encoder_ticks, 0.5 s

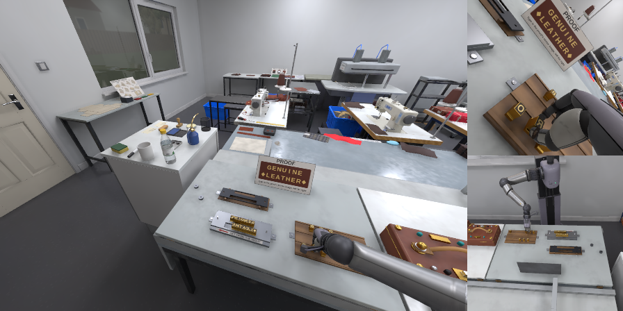R joints 109 80 43 118 -143 -49 81, 455 -307 41, 0 0 -100, 95 -30 0, 4, tips 13 27 104, 14 51 105, 5 37 58, -8 34 52. Torso joints 811. Base. Camera 139 -3 672, 82 0 -57, 0 -100 0
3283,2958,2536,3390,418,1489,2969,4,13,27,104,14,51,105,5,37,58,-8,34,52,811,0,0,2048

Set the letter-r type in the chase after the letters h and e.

3293,2741,2606,3417,509,1353,3119,0,14,36,101,15,42,102,5,37,54,-8,34,49,810,0,0,2048
